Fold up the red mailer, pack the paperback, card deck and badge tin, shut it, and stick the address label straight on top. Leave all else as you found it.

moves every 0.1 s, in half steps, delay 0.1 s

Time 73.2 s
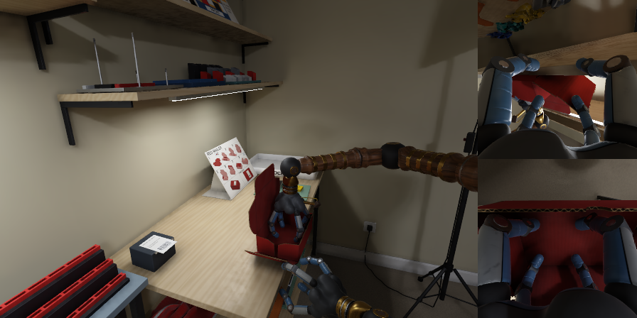C516 R551651496499600500406499467096t500442679i558500679m500558679r442500679e655574504 L545655433444519581433547442103t500564680i558500679m500442679r441501679e503612318

Rr492502502 L498448501466498526500t500490498e487450546
L494438498464500532500t500485497e488440553
R504494495500500500500 L504496495500500500500t500481496r501498500e500500500 B500500500
Rt500499501i502503502 L500496492510498503500t500477495
Ri500501501r498500501 L504502493r501499501
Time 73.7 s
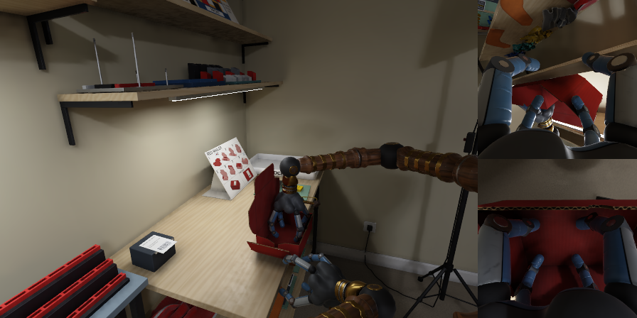C516 R551650496499600499406499467096t500443678i560501680m500558679r439501680e656574504 L546654434448533579436547439103t500565680i558500679m500442679r441500679e502611316

Ri499500500r505499499 Lt500501501
Rm501500500r506499499 Lt500506502
Ri498499499r506499499 Lt500506502r500499500
Ri498499499r505499499
R501500496i498499499r504499499 Lt500503500i501500500m500499500r499499500
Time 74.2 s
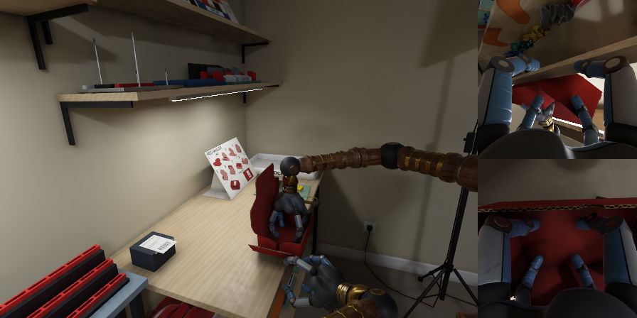C516 R551650496500600499406499467097t500442679i559501680m500558679r441500679e655574504 L547654434447531579432540438095t500556679i558500679m500442679r442500679e502609320

R501508498i499499499r501500500 Lr498500500
R501516498
R501522498t500501500 Lm500499500
R501528498r499500501 Lr498499499
Rm499500500 Lr498499499
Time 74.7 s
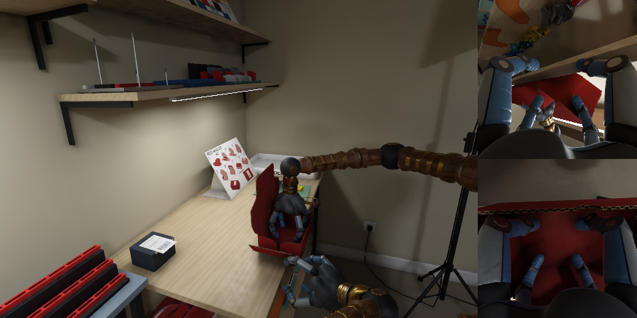C516 R551651496500600500405500467097t500442679i558500678m500558679r443500678e655575504 L547654434446531579432539438098t500559679i559500679m500441679r441500679e502609320

Rt500501500r498500501
hold
Ri500501501
Rt500502500m499500501 L500496500499498504500
L502484501497494512500
L504472501493492519500r499500501
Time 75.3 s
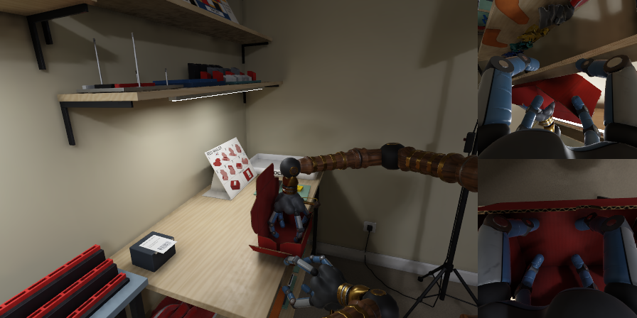C516 R551651496500600500406500467097t500441679i558500678m500558678r443500678e655575504 L547654433445530578432537437098t500559679i559500679m500441679r441500678e503610322

Rr497501502 L505468504486494521500
Rt500503500i500501502 L507470504478498521500
Rm499500502 L505472504472502517500r499499500
Ri501501502 L505474505468504512500e496456538
L504476509464506509500
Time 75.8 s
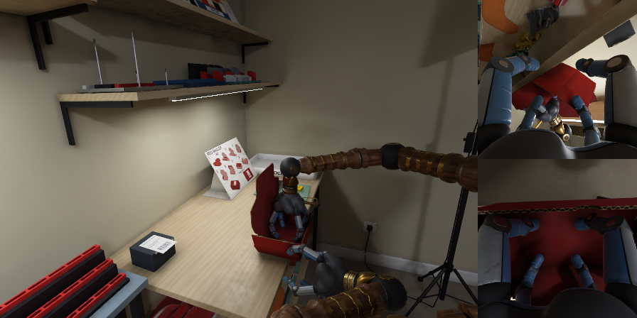C516 R551651496500600500406499467096t500441679i557500679m500558679r443500678e655575504 L548646434438534571428512431099t500559679i559500679m500441679r440501679e503602334

R502528499500500500500t500503500r496501502 L505474514465508505500r500498500
L502472521468512497500
Rt500503500 L500470531467514493500
Ri501501501 L494472536466512497500
Rm499500500 L496476538466508503500
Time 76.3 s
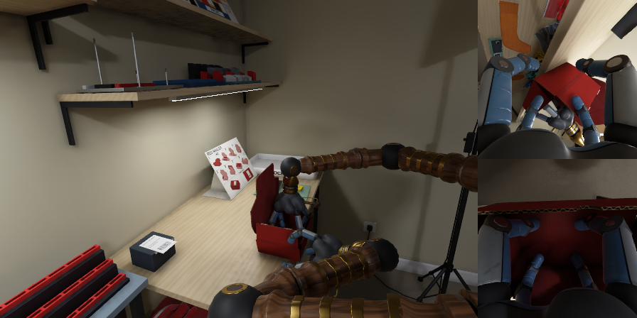C516 R551651496499600500406499467096t500442679i557500679m500558679r443500679e655575504 L548639440445555562421490439099t500559679i559500679m500441679r440499679e501589340

Rr495501501 L496482536466504509500e516450561
Ri502501501 L495484532467500514500e521450566
L496486522467500514500e526454563
Rt500503500r495501502 L498490514465500513500r499500500e530454562
R501528498i502501501 L499494510465500515500e534432565
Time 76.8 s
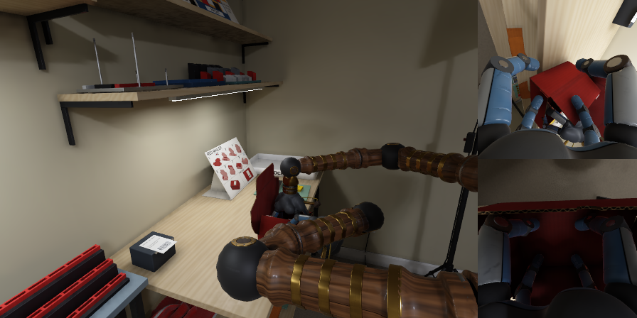C516 R551651496500600500406500467096t500442679i557500679m500558679r443500678e655575504 L547635447440567544422464449099t500559679i559500679m501440679r442501679e507575357

Rr494501502 L499494510467500516500e541406569
L501496513467498516500r497497501e549400570
L503498513465498515500m499502500r497496501e558412568
L503500513465498515500r496495501e567418566
L503502513465500515500r495494501e576426565
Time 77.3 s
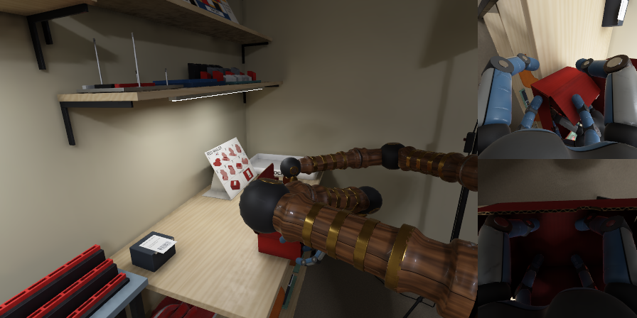C516 R551651496500600500406500467096t500442679i557500679m500558679r443500678e655575504 L548634449430568521430438465100t500559679i559500679m501440679r443503678e522550376

Ri503501502 L501502513465500515500m499502500e573448558
L501506513465500515500r494493501e570466553
Rm499499501r493501503 L499510512466500511500m499503500r494493501e566480547
L497512512472502505500r494493501e538496527
Rt500503499r493501502 L488512505487506486500e488498490
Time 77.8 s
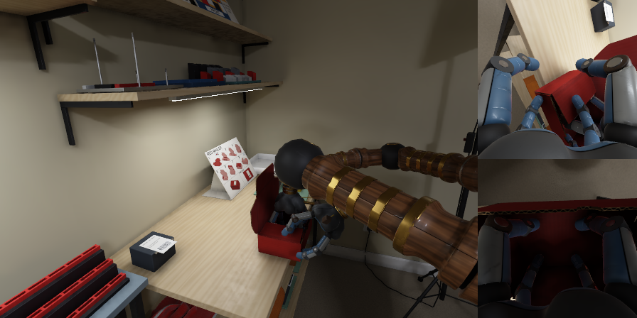C516 R551651496500600500406500467096t500442679i557500679m500558679r443500679e655575504 L549634452422562502438423486099t500559679i559500679m500440679r441501679e537541388

Ri503500501 L484510500501508475500r497495500
L486506498502504484500m500499500r499497500
Rt500499500r492501502 Lr500499500
Rt500498501 L498502499500500500500r501500500
Rt500497501i504502502r492502502 Lr501501500
